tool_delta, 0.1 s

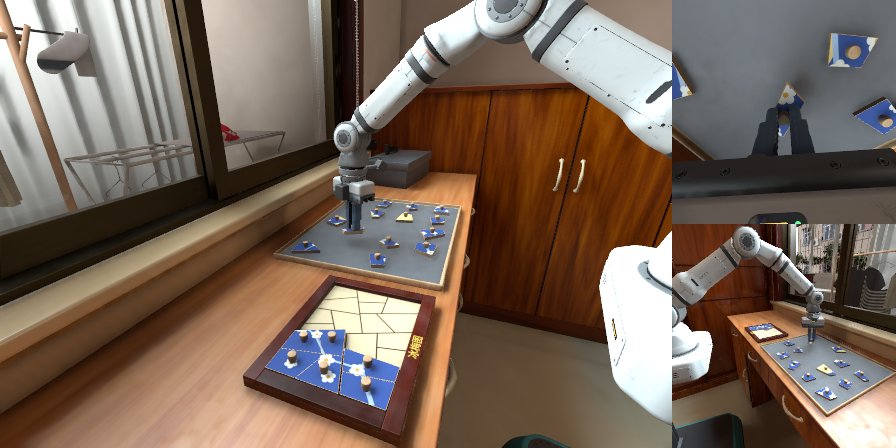R 36 314 774, 0 100 0, 58 0 -81, 11. Camera 369, -1 37 93, 100 3 0

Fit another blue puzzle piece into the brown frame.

R473524484499500466489
